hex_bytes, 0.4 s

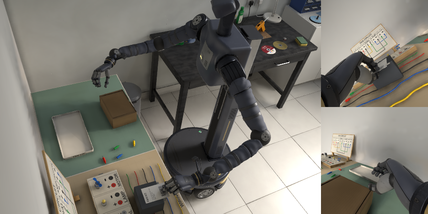R -242 1213 1337, 4 68 -73, -70 -50 -51, 30, tips 15 24 125, 21 69 125, 4 70 125, -13 70 122, -28 72 109. L 126 1286 721, -68 69 -24, 65 72 24, 5, tips 15 -37 124, 24 -56 125, 7 -58 125, -10 -40 63, -21 -39 57. Base. Camera 1366, 6 71 70, 100 -8 0

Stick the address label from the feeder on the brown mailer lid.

8027FC7FC800800800AF78008008008008008008008008008008008008008008008027E17EF800800800FFF80C7E17F78008157F97F68187F78027F27EA7F97F37F8800800800
